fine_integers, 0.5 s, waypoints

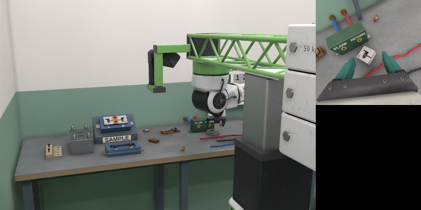R 882 -298 898, 64 -25 -73, -36 -93 0, 78. Base. Camera -884 575 1455, 93 -28 -22, -29 -96 -1
88220,-29804,89768,27516,-5034,10950,7779,0,0,0

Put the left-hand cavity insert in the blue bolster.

90039,-30303,89564,29802,2931,11663,7779,-7,-6,-2
